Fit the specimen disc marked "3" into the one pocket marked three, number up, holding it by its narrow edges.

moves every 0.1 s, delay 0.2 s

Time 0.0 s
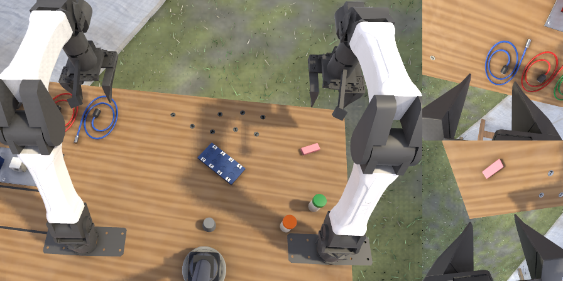C564 R571690362501600498400501503075 L421690369501600499400501504075

hold
L504501502500498500500
L511503504500495500500
L518505507500491500500
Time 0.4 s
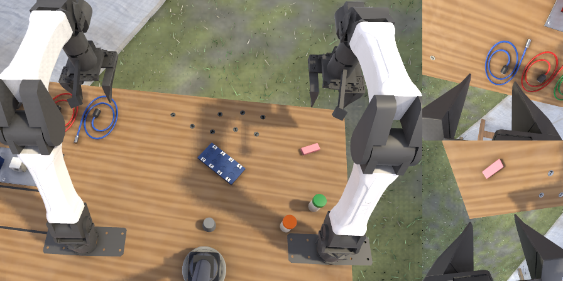C564 R571690362501600498400501503075 L422690369501600499400501503075

L523506509500487501500
L526506509500483501500
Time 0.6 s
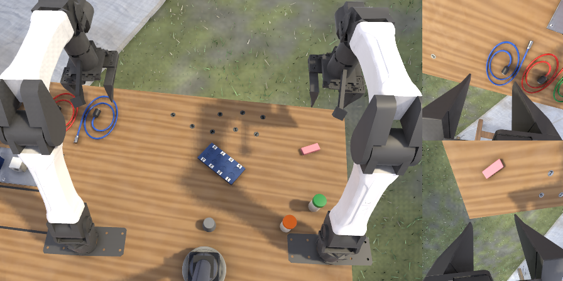C564 R571690362501600498400501503075 L425691369501600499400501498075

L528507507501481501460
L528507507501481501460
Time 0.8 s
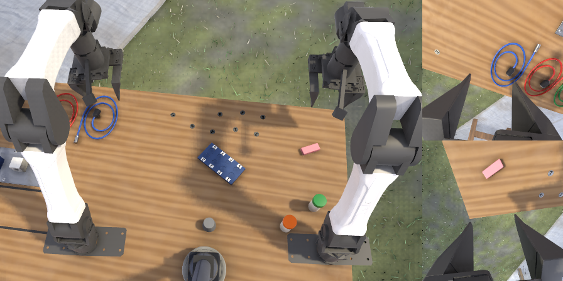C564 R571690362501600498400501503075 L429691370501600499401501487075

L527508506500481501460
L527509505500481501500
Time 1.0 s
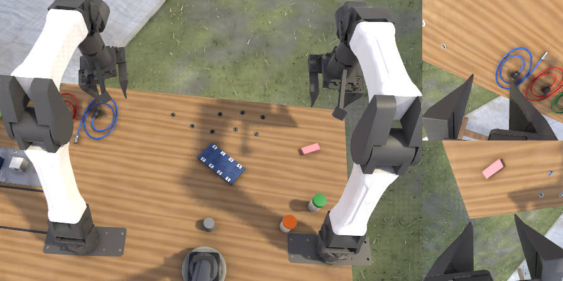C564 R571690362501600498400501503075 L435692371501600500403501474044

L526509507500482501500
L527510507500482501500
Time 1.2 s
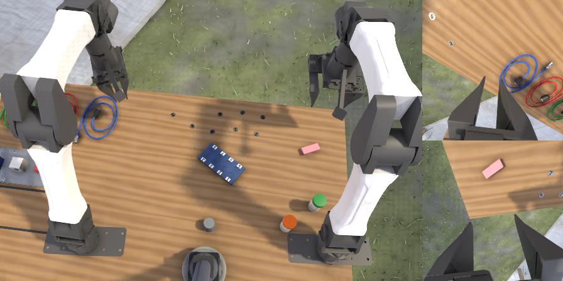C564 R571690362501600498400501503075 L440693372501600500408501462026

L526511506500481501500
L527512505500481502500
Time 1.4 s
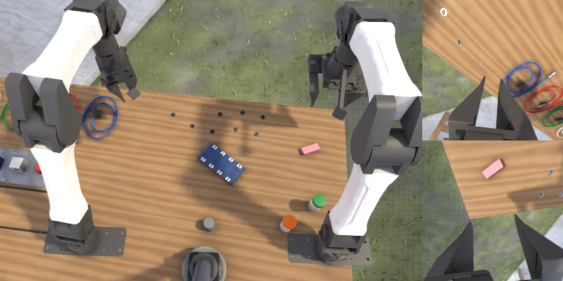C564 R571690362501600498400501503075 L445694372501600499413501451026

L526516502499481502500
L525519500498482502500
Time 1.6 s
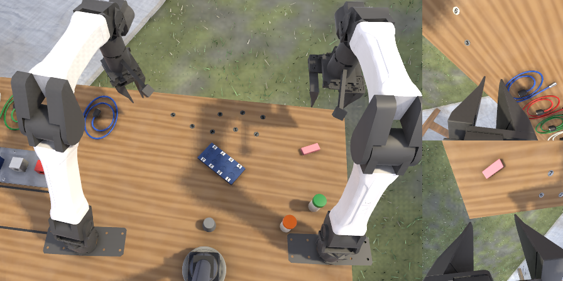C564 R571690362501600498400501503075 L450695373501600500420501440026

L524519500498481502500
L524520501499481502500
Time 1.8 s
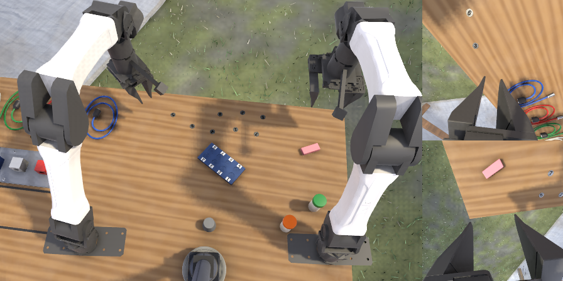C564 R571690362501600498400501503075 L455697373501600499428500430026

L523521502500482502500
L521521502500483502500
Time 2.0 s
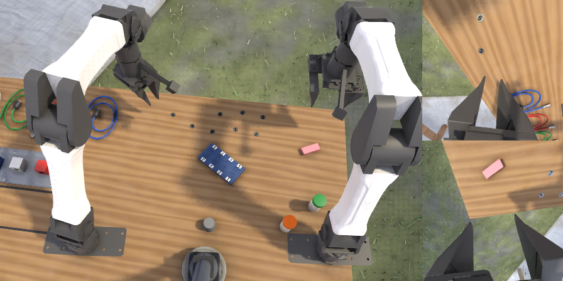C564 R571690362501600498400501503075 L460700373501600499438500422026

L519521502499484502500
L515519501499488502500
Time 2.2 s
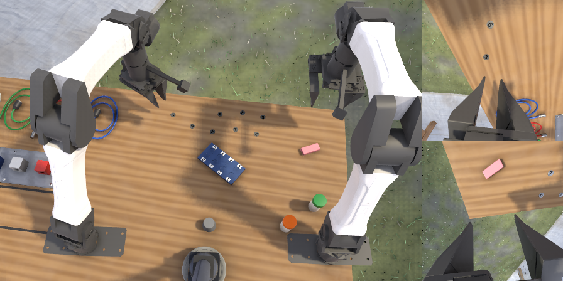C564 R571690362501600498400501503075 L464702374500600500447500415026

L510516500499492502500
L505512500
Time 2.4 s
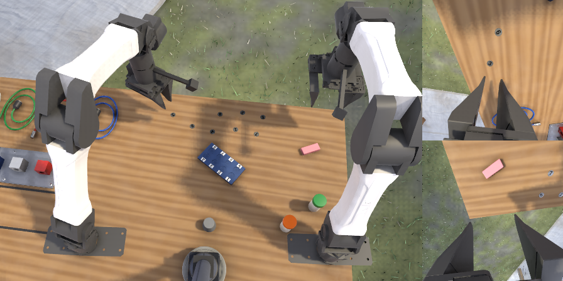C564 R571690362501600498400501503075 L468705374500600499455500411026

hold
hold
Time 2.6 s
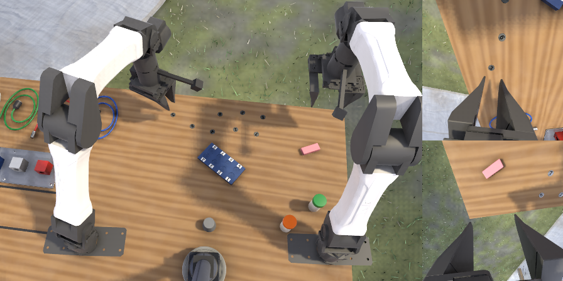C564 R571690362501600498400501503075 L469706374500600499458499409026

hold
L501508501502499501494
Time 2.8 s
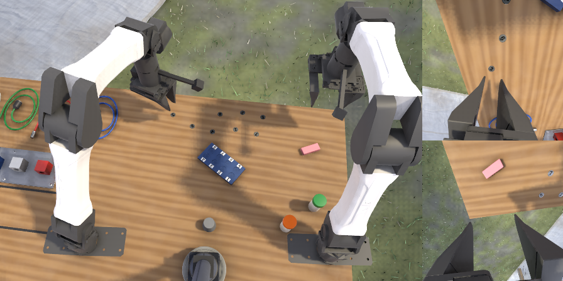C564 R571690362501600498400501503075 L469706374500600499458499409026

L501510502504499501500
L501512502504499500500
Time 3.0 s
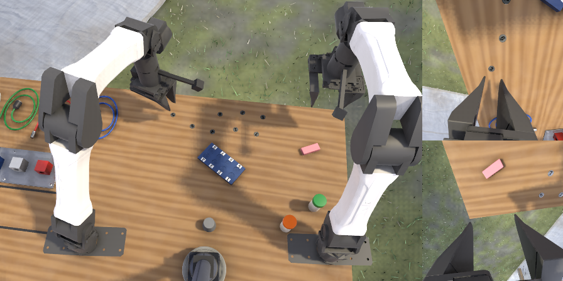C564 R571690362501600498400501503075 L469707374500600500458500409020

L502509502505500500500
L502506503
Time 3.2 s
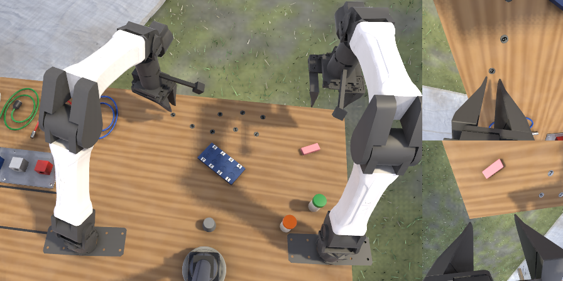C564 R571690362501600498400501503075 L469710374500600500458500409020

L501505503505500500500
L501504502
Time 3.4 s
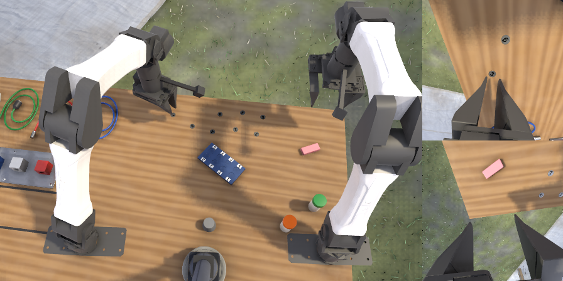C564 R571690362501600498400501503075 L469713374499600502458502409020

L501504501504499500500
L501502501
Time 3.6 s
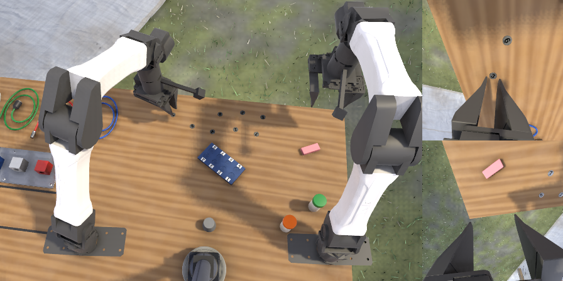C564 R571690362501600498400501503075 L469714375500600504458503409020

L501499501
hold
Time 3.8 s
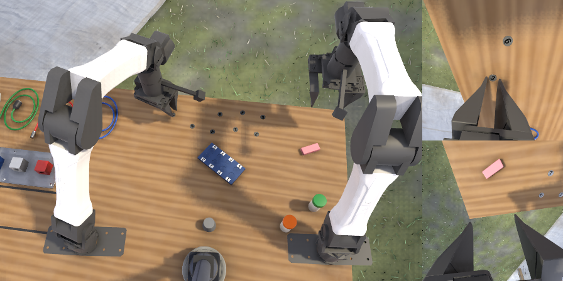C564 R571690362501600498400501503075 L469716374500600504458504409020

hold
L501495502
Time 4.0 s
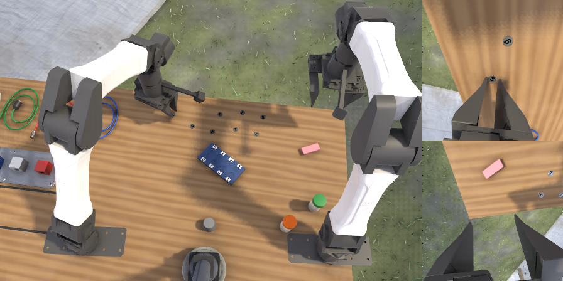C564 R571690362501600498400501503075 L469717374500600504458504409020

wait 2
L498501503502499501500
L496506503
L497509501501500501500
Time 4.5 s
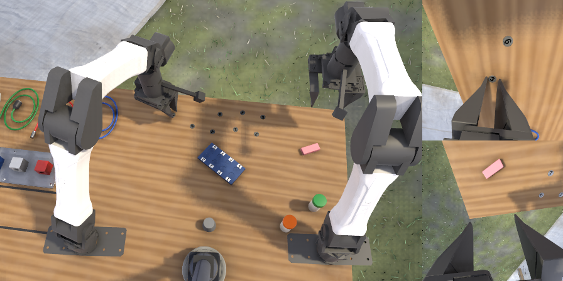C564 R571690362501600498400501503075 L469717375499600504459504409020

L498511499499500501500
L496512498498500502500
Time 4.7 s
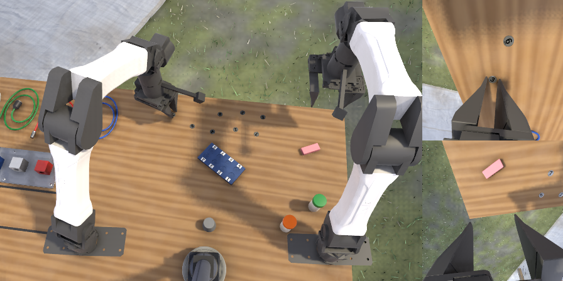C564 R571690362501600498400501503075 L469718375499600505459504409020

L493518495497500504500
L486531487493500508500
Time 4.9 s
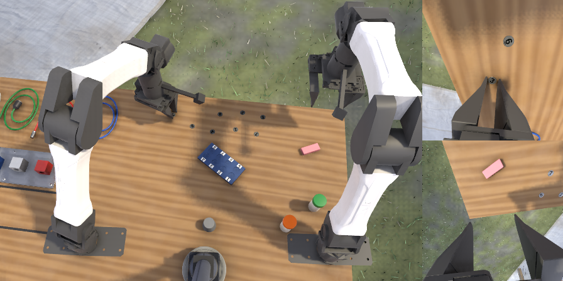C564 R571690362501600498400501503075 L468719374499600504459503409020

L479543480490500511500
L478545478489500512500
L478545478
hold
hold
L478545478489500512493
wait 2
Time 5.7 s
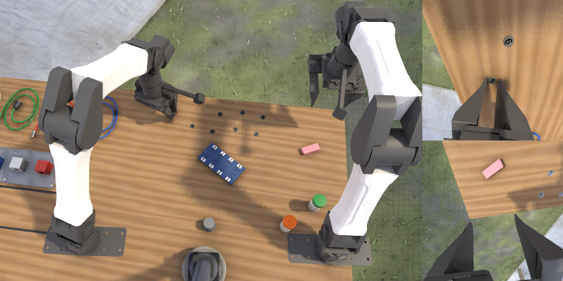C564 R571690362501600498400501503075 L468719374498600503459502409014

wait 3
L488523488494500507500
L496504495497500503500
L499492499499500500500
L501484502501500499500
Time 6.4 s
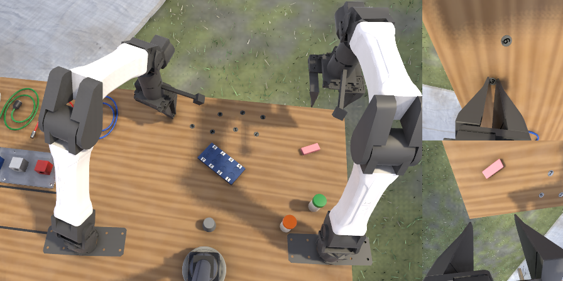C564 R571690362501600498400501503075 L468719374499600503458502409014

L504484505503500498500
L503486506
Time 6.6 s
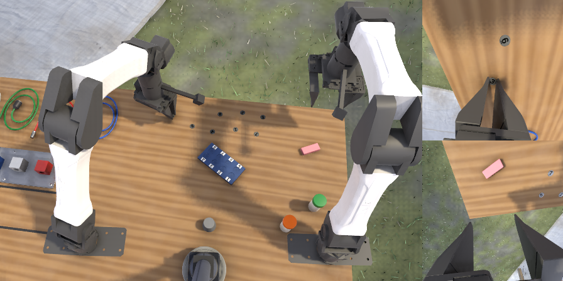C564 R571690362501600498400501503075 L468718372498600501459500409014

hold
hold
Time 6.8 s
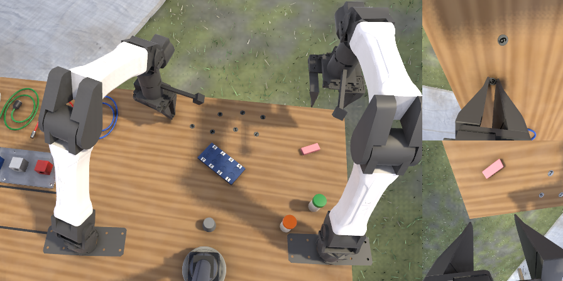C564 R571690362501600498400501503075 L468717373499600501459501409014

L505481500503501499500
L509473494503503499500
L517466485503507499500
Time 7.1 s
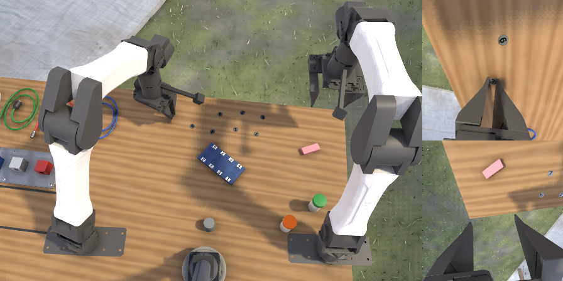C564 R571690362501600498400501503075 L468717373498600501458501409014

L525464475502511499500
L528471465501514500500
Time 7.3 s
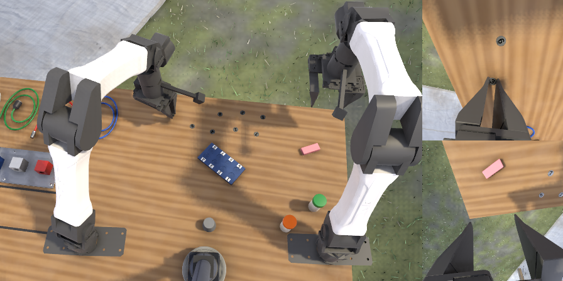C564 R571690362501600498400501503075 L470713371499600502456501410014

L527479459500515500500
L527485457500514500500
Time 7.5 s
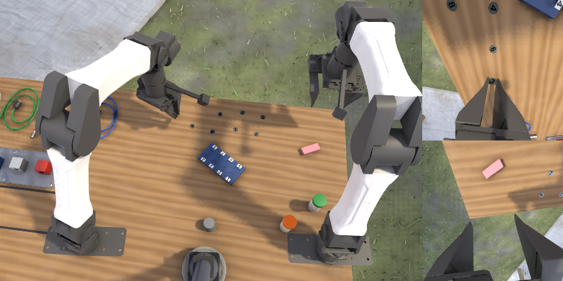C564 R571690362501600498400501503075 L475707365499600502449502414014

L528488457500514501500
L531494458501514500500
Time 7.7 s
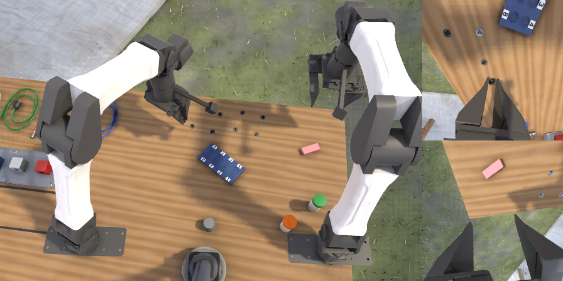C564 R571690362501600498400501503075 L481704358500600503441502419014

L532501461501514499500
L526511466501512500500
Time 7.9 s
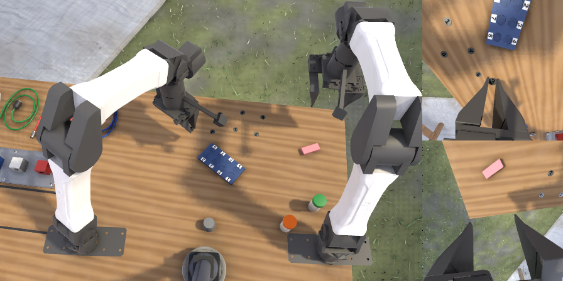C564 R571690362501600498400501503075 L487703350500600503434502425014

L520518473500510501500
L513520482499506502500
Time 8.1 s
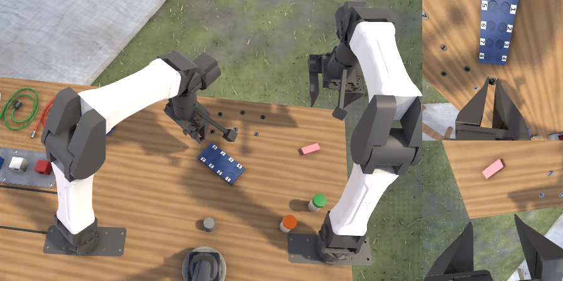C564 R571690362501600498400501503075 L494704343501600503427502432014

L508518490500503502500
hold
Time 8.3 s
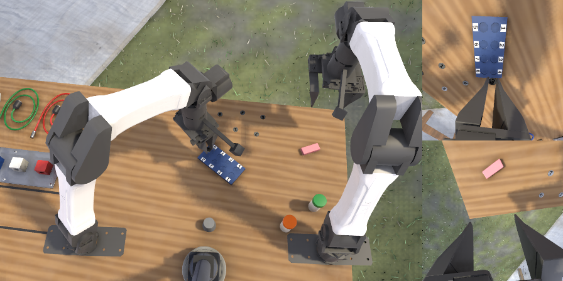C564 R571690362501600498400501503075 L497707338501600503423502436014

L500511497
L499509499499500502500
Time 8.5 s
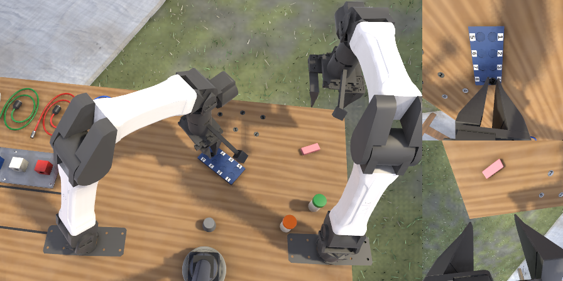C564 R571690362501600498400501503075 L499708337501600503422502438014

hold
hold
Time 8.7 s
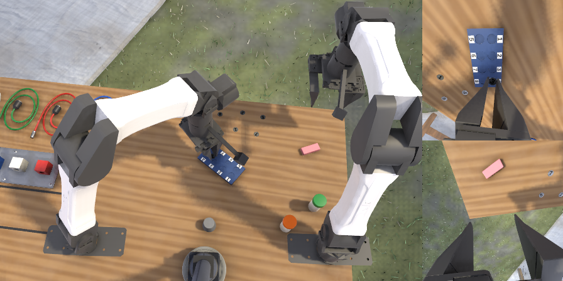C564 R571690362501600498400501503075 L499709336501600503422502438014

hold
L502510497499500501500
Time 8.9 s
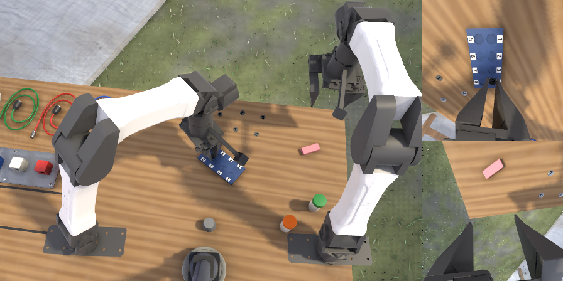C564 R571690362501600498400501503075 L498709336500600502422502438014

L505514495499500500500
L505516494
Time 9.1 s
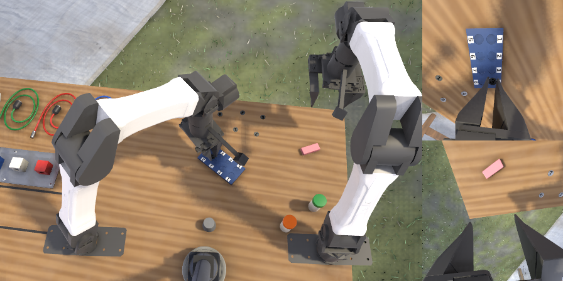C564 R571690362501600498400501503075 L499710336500600502422502438014

L504515494498500500500
L504513496
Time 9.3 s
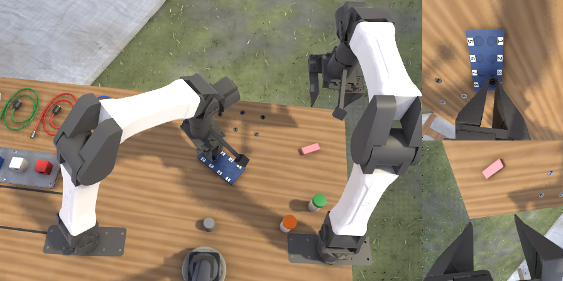C564 R571690362501600498400501503075 L500712335501600502422502438014

L503511496
hold
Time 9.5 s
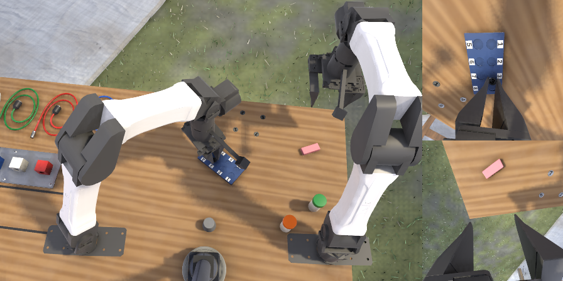C564 R571690362501600498400501503075 L500713335501600502422502438014

hold
hold
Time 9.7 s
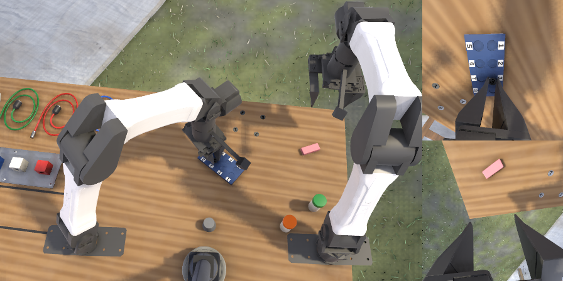C564 R571690362501600498400501503075 L500714335501600502422502438014

L502509497
L502511497498499501500
L502511497
